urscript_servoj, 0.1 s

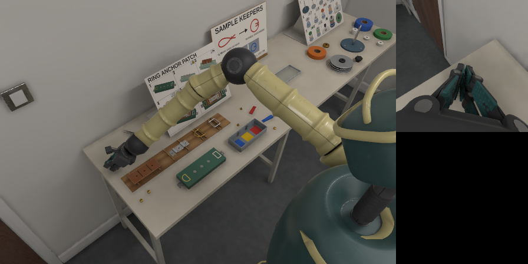R joints 110 -2 39 83 -113 -16 75, 889 209 832, 50 40 -77, 62 -79 0, 3. Torso joints 629. Camera 69 470 1943, 48 -45 -75, -69 -73 0
servoj([1.9176, -0.0308, 0.6799, 1.4487, -1.9732, -0.2815, 1.3177])
rq_move(248)
set_torso([0.629])

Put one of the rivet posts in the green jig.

servoj([1.9526, -0.0155, 0.6851, 1.4869, -1.9629, -0.2870, 1.3169])
rq_move(255)
